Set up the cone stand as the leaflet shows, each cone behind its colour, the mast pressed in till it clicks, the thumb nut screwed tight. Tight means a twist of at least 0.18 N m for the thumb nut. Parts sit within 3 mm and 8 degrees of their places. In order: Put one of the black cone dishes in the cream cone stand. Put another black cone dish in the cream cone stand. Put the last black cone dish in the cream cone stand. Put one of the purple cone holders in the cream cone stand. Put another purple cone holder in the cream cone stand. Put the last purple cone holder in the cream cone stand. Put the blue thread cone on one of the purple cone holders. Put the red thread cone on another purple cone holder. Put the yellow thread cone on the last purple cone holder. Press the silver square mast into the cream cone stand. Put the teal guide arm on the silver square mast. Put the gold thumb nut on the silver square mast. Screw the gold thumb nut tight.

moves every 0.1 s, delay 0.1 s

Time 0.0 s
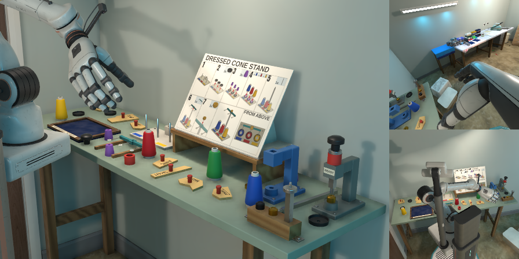C517 R453581627570571495488505401136t521485675i530648677m506649678r482650673l460647646e318516710

hold
B499496495
B497487484
B494475468
R503501499 B491463453
B488455441
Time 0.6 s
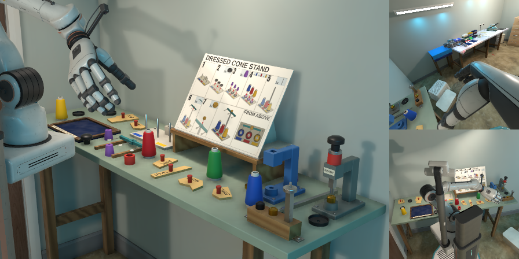C517 R454581616570571490481505402136t521484675i530648677m506649678r482650673l460647646e324517708

B486449433
B485447430
B486448432
B487452437
B489460446
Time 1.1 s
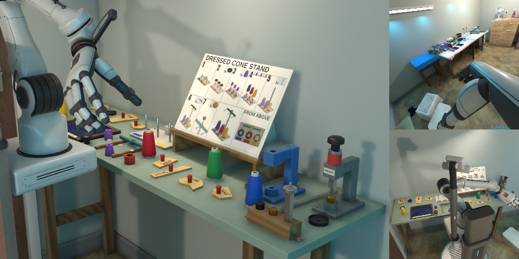C517 R457581572565571474458505409136t521484675i530648677m506649678r482650673l460647646e352516694

B492470459
B496481473
B499492490
hold
R499499502
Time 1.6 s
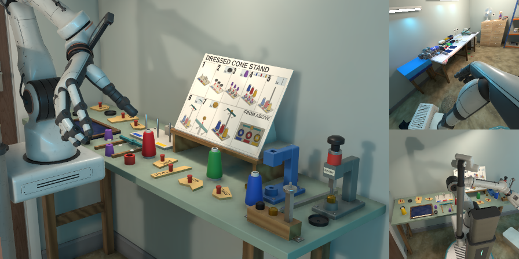C517 R454581554562571467449505414136t521484675i530649677m506649678r482650673l460647646e366516684

hold
hold
hold
R501502500
R500507500e500507500
R500514500e500516501
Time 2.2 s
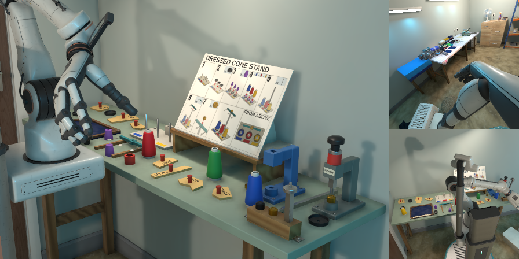C517 R454582554562571467449505414136t521484675i530649677m506649678r482650673l460647646e366517684

R500520501e500521500
R501525501e500520499
R501525500e501520499
R501522500e500521500
R500521500e500521500
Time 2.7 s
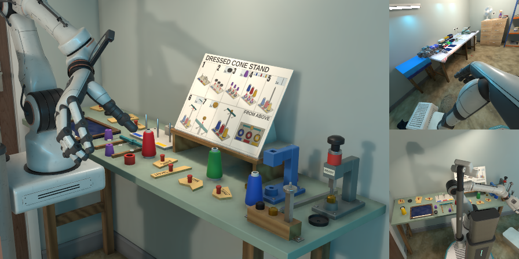C517 R454594554562571467449505414136t521484675i530649677m506649678r482650673l460647646e366528684

R500521501e500521500
R500520500e500521500
R501519500e500522500
R501520500e500522500
R500521501e500522500
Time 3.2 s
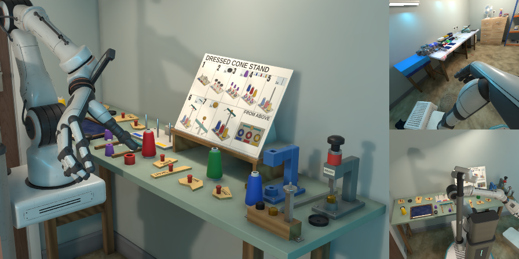C517 R454605554562571467449505414136t521484675i530649677m506649678r482650673l460647646e366540684

R500520501e500521500
R500518500e500521501
R501512500e499519501
hold
hold
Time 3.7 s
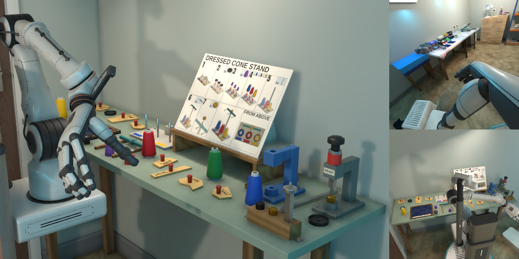C517 R454614554562571467448505414136t521484675i530649677m506649678r482650673l460647646e366549684

hold
hold
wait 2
Ri501500500r500497501
Ri502500500m501500500r500465500l501486506
Ri503500500m502500500r501423476l505444506
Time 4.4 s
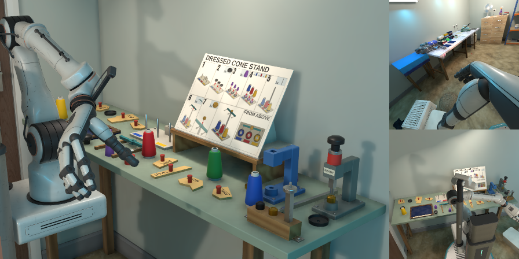C517 R454614554562571467448505414136t521485675i530648677m506649678r482647673l460647646e366549684

Rm503500500r503418439l510414476
Rr503448430l508430440
Rr502485453l504468438
Ri501500500l501496464
Rl501500492
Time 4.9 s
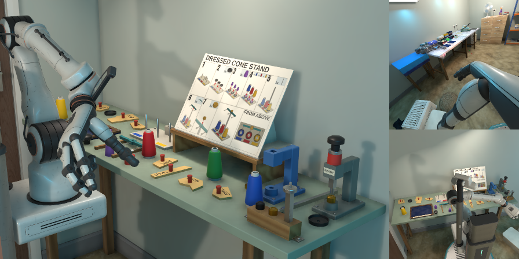C517 R454614554562571467448505414136t521484675i533648677m509649678r485556600l469554592e366549684

R502500500t500503501i500494501m500497500r500501494l501501496
R509499501501498502500t500509501i500488501m500491500
R519497502502495504500t500511501i500486500m500488500
R533495503502492506500t500512500i500489500m500488500
R545495505503490508500t500511500i500489500m500488500
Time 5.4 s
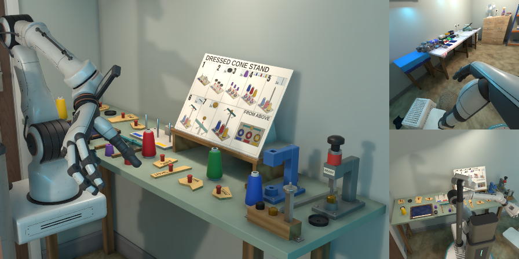C517 R458613554561574470451505413124t522493677i534636678m509641678r485557594l470555585e366547681

R555495508503487509500t500512500i500487500m500488500
R560496511503485508500t500513500i500488500m500488500
R563497513503484506500t500512500i500488500m500488500
R563498515502484505500t500511500i500495500m500488500
R561499516501484503500t500510500i500495500m500490500
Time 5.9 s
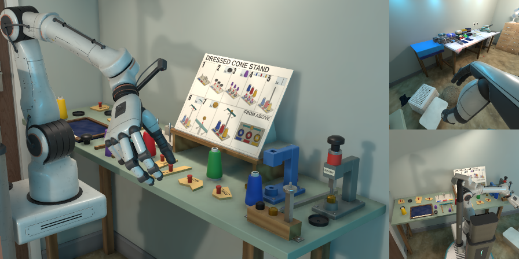C517 R487611560553584487472503404086t522512677i533617678m509621678r485557594l470555585e377539662

R561500518500484501500t500503500i500496500m500495500
R560502519500483500500t500503500m500497500
R559502520500483500500t500502500m500498500l500500499
R560502520500483499500t500514499i500494500m500492499r500500497l500501497
R560502520500483498500t500502500i500499500m500498500r501500500l501500500
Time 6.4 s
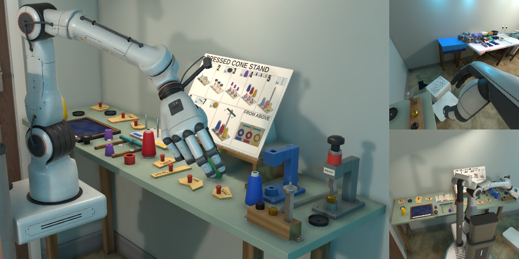C517 R523613572549587505504503400068t522521677i533611678m509611678r485557594l469556584e398537647

R559502520500483498500t500498500i500501500m500502500r500500501l501500501
R558502520499484499500
R559502520499484499500i500502500
R560505520499483500500
R560509518497482501500
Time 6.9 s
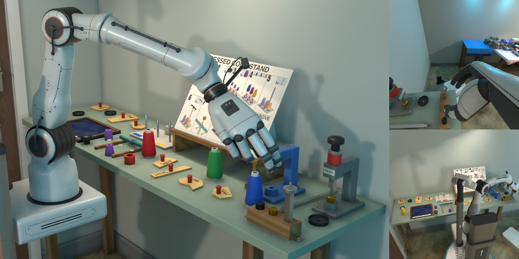C517 R555615584544588519534503406067t521522676i533611678m509611678r486557594l470556585e420541639

R558515518495481504500
R553524515492481508500
R548533512489480511500
R536543508486481514500
R525547504484483515500
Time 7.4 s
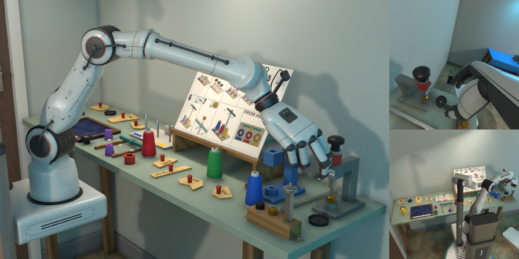C517 R583628592521596518565500424068t521522676i533611678m509611678r486557594l470556585e448557633

R516545502485486513500
R510540500489490510500
R504532500494495505500
R501522499
R499510499499500499500
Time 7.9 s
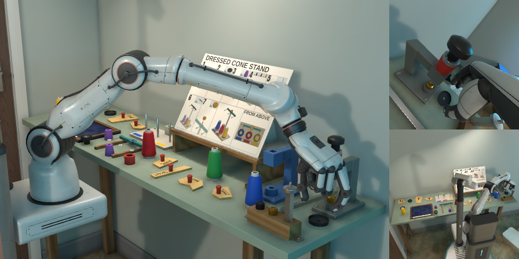C517 R588651593499600501579501438068t521522676i533611678m509611678r486557594l470556585e461569633

hold
hold
hold
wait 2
R498497500
hold
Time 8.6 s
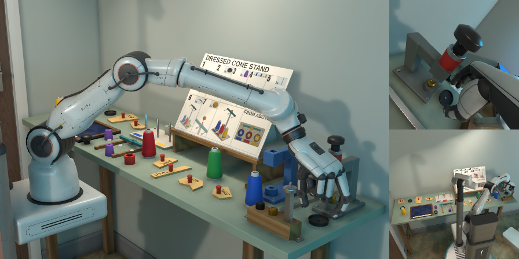C517 R588652592500600500579500438068t521522676i533611678m509611678r486557594l470556585e460569633

hold
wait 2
R499501501
R499503502
R500505502
R500504502
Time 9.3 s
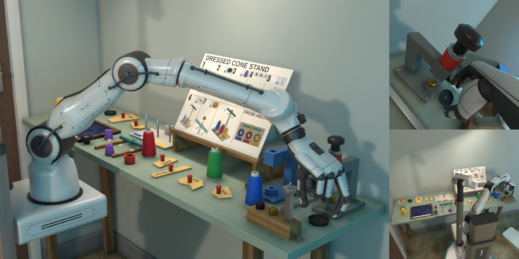C517 R588653592500600500579500438068t521522676i533611678m509611678r486557594l470556585e460569633

R499504502
R499504502
R499505501
R499505501
R499504500
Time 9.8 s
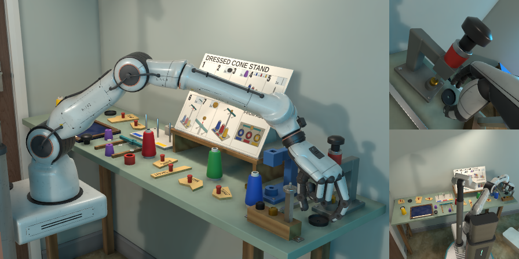C517 R589656593500600500578500438068t521522676i533611678m509611678r486557594l470556585e461570633

R499503500
R499504500
R499504500
R499504500
R499503500
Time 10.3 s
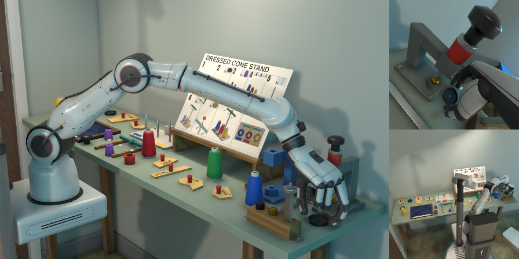C517 R589659593499600500578500438068t521522676i533611678m509611678r486557594l470556585e462570633

hold
R499500501
hold
hold
R499491500
R499483500
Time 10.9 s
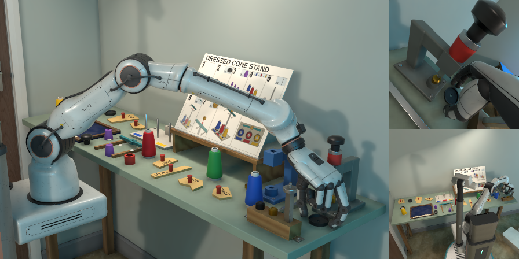C517 R589659593500600500578500438068t521522676i533611678m509611678r486557594l470556585e462570633

R499481500
R498486501
R499491501500498500500
R499493500500496500500
R499495500500494500500
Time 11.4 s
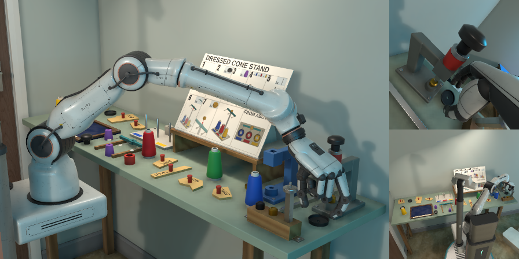C517 R589653593500600500580500440068t521522676i533611678m509611678r486557594l470556585e460569633

R499496500500492499500
R499497500500494499500
hold
hold
hold
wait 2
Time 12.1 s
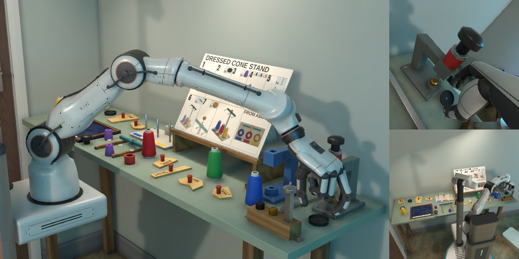C517 R589652593500600500585500447068t521522676i533611678m509611678r486557594l470556585e459568632

R498499501
hold
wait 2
R499500500
R499502500
R499504500
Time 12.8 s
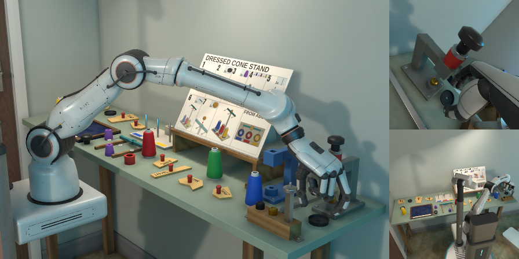C517 R589653594500600500585500447068t521522676i533611678m509611678r486557594l470556585e459568632

R499504500
R499504500
R499504500
R499505501
R498504501
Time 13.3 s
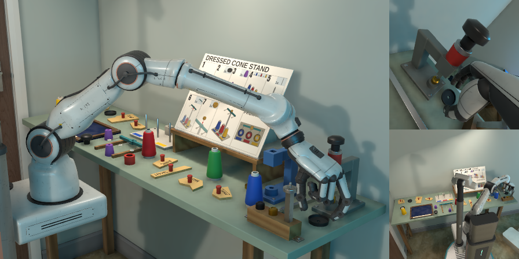C517 R589656594500600500585500447068t521522676i533611678m509611678r486557594l470556585e460569632

R498504500
R499504500
R499505500
R499504500
R499504500
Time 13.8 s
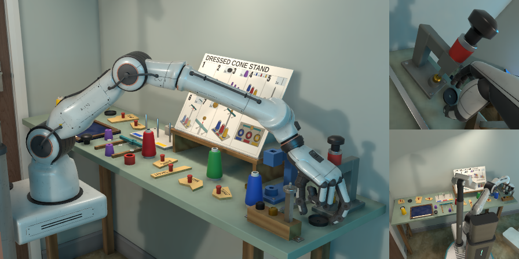C517 R589658594500600500585500447068t521522676i533611678m509611678r486557594l470556585e460569632

R499504500
R499503501
hold
hold
hold
R499492500
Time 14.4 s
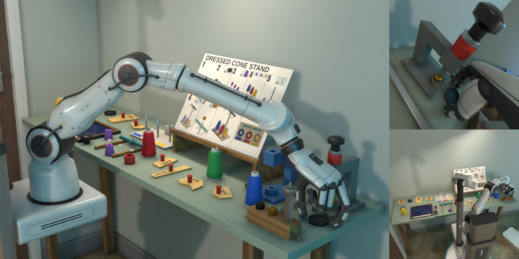C517 R589660594500600500585500447068t521522676i533611678m509611678r486557594l470556585e461569632

R499484500501500501500
R499481500
R498485500500500500500
R499489500
R499491500
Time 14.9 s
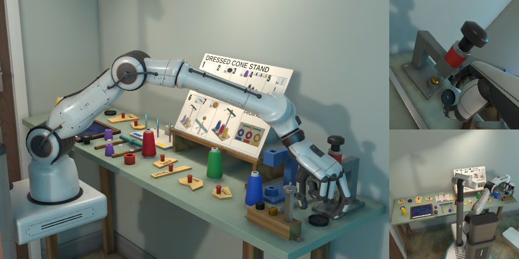C517 R588654594500600500585500447068t521522676i533611678m509611678r486557594l470556585e460568632

R499494500
hold
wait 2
R499500500
R499503500
R499504500
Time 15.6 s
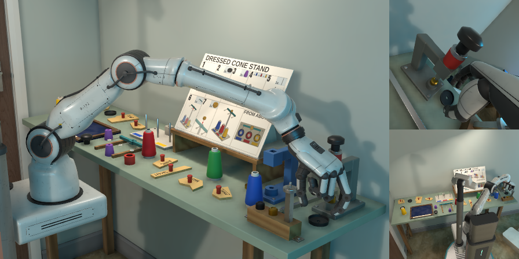C517 R589652593500600500585500447068t521522676i533611678m509611678r486557594l470556585e460568632

R499504500
R499504500
R499505500
R499504501
R499504501
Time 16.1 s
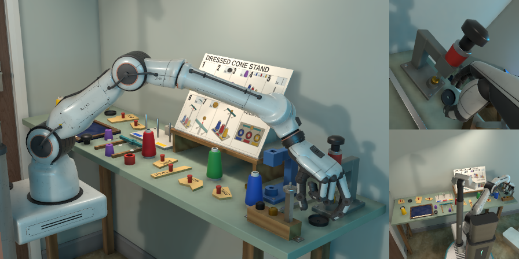C517 R589655593500600500585500447068t521522676i533611678m509611678r486557594l470556585e460569632

R499504500
R498505500
R498504500
R499504500
R499504500
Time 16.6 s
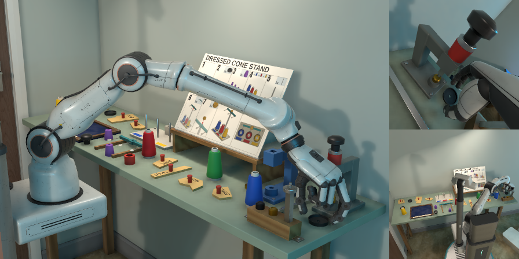C517 R589658593500600500585500447068t521522676i533611678m509611678r486557594l470556585e461569632

R499504500
R499503501
hold
R499499500
hold
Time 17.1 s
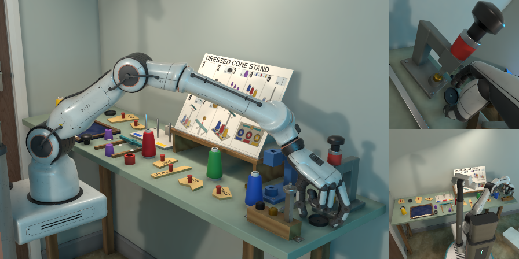C517 R589660593500600500585500447067t521522676i533611678m509611678r486557594l470556585e461570632

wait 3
Ri501500500
R498499501t500502500i501499500m500499500
R498499500t500508500i500493500m500493500
R499499499t500512500i500488500m500488500
R500499498t500511500i500488500m500488500
Rt500499500i500499500m501500500
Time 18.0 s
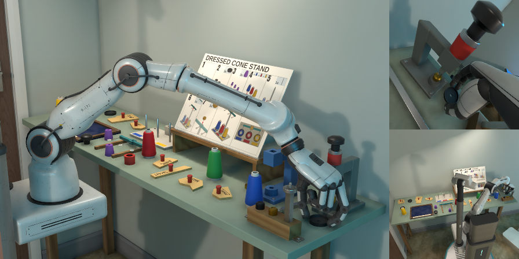C517 R589660593500600500585500447051t522530677i534602678m509603678r486557594l470556585e461570631

Rt500503499i499501499m500500499r500500498l500500499
R499501500t500508498i499500499m500499498r500500496l500500496
Rt500509499i499497500m500496499r500500496l501500496
Rt500508499i500496500m500495499r500500496l501501496
Rt501508499r500500496l501501496
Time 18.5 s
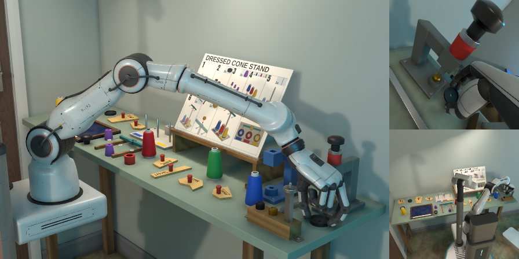C517 R589660593500600500585500447049t521532676i533601678m509603678r486557590l470556580e461570631

Rt501509499i500495499m500494499r500501496
R499498500r500501496l500501497
R498492501r500501496l500501497
R497483501
R489472503495498502500r500501496l500501497
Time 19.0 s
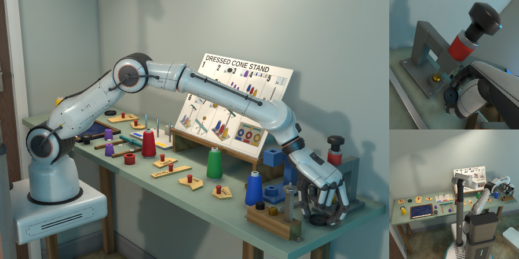C517 R588657593500600500585500447048t522531677i534601678m509602678r486558583l469558575e460569632

R477466505490495505500
R465461509485493507500
R455460510481491509500r499502498l500501499
R451461514479489510500
R449462519479489511500
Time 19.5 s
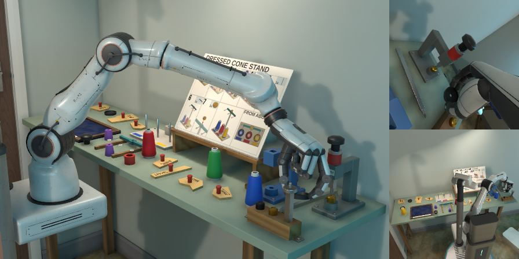C517 R572640595492597476590497457048t522531677i534601678m509602678r486559580l469559573e449556638

R450466527482488509500
R452471535486488507500
R455476543490488506500
R458480549494488505500
R461484553497487504500
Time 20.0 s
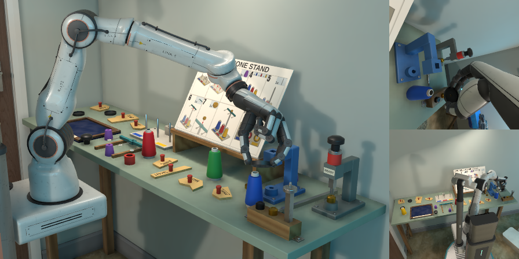C517 R547624612491585448598498479048t522531677i534601678m509602678r485560580l468560572e423542648

R464487555499487503500
R466490557500488502500
R468491557501488502500
R468491558502488502500
R468491557502488502500
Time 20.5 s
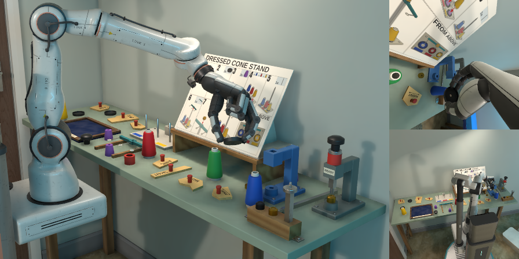C517 R530618641502583445600499504048t522531677i534601678m509602678r485560580l468560572e399537650

R468492557502488502500
R468492557502487502500
R468491556502487502500
R468491556502488502500
R469492556502488502500
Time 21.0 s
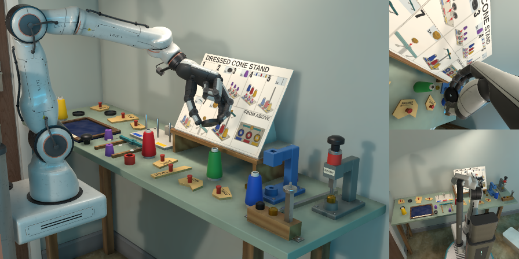C517 R513613672515584447596500527048t522531677i534601678m509602678r485560580l468560572e385537644

R469492557502487501500
R469491557502487501500
R469491557502487502500
R470491556502487502500
R469491556502488502500
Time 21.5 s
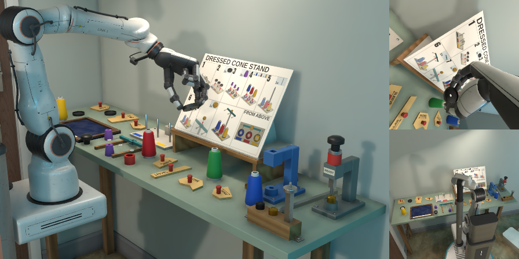C517 R497608702526584453587500549048t522531677i534601678m509602678r485560580l468560572e383538638

R469493557503487502500
R471496557503486503500
R473502557505484506500
R476507556507482509500
R484514547509482512500
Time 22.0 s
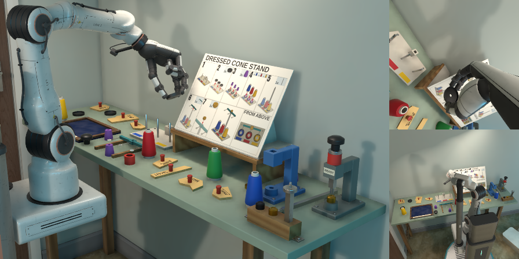C517 R480608736532589467569502573048t522531677i534601678m509602678r485560580l468560572e390537641

R493521536510483514500
R499524526511484514500
R503524519511486514500
R505523514511488513500
R507527513511488513500
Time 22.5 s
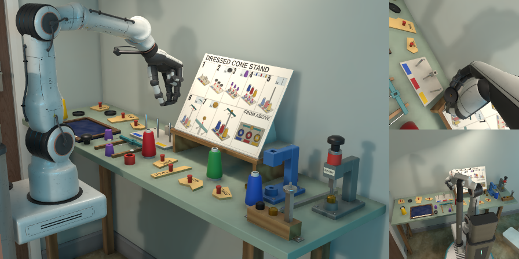C517 R478619751517597486547504588048t522531677i534601678m509602678r485560580l468560572e393537647

R506530512510489511500
R505528508507494507500
R503523503504498504500
R501512500t501510498i500497500m499495499r500501499
R500504499501500500500
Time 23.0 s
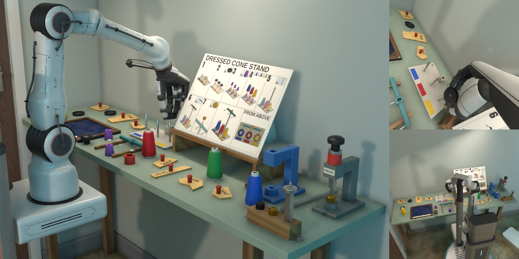C517 R479633756504600498535501594048t522531677i534601678m509602678r485560580l468560572e400537655

hold
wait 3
R500500499
R501500498
hold
hold
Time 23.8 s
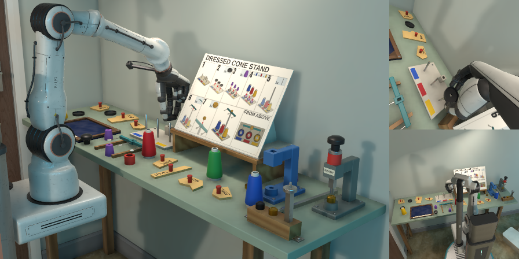C517 R480634756505600498535500594048t522532677i534601678m508602678r486561579l468560572e400537655

hold
R500500500
R500502500
R500504501
R500505501
R500504501
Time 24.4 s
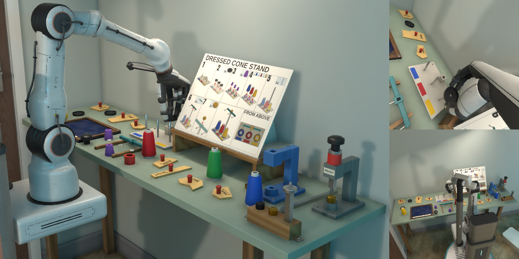C517 R480635756505600498535500594048t522532677i534601678m508602678r486561579l468560572e401537656

R499504500
R499504500
R500504499
R500504499
R500505499t499509498i499496499
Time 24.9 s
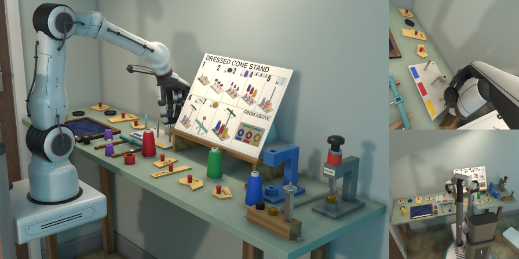C517 R480637757505600498535500594048t522532677i534601678m508602678r486561579l468560572e402538657

R500506499
R500506499
R500503500
hold
hold
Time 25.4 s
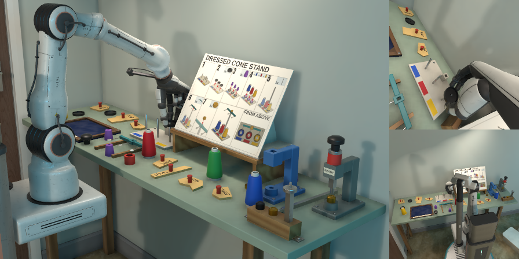C517 R480640757504600498535500594048t521531676i534600678m508601678r486561579l468560572e402538657

hold
R500507499
R500515499
R500524499
R500527499
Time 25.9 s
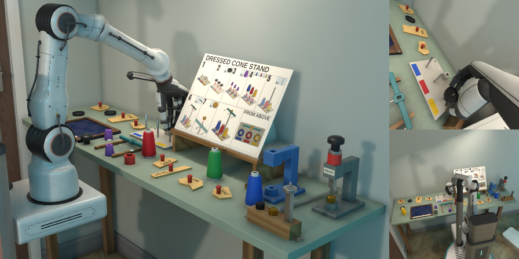C517 R480645757504600498535500594048t521531676i534600678m508601678r486561579l468560572e403538658

R500526499
R500520499
R500513499
R500508499t500508499i500498500m500497499
R500504499t500503500i500499500m500499500
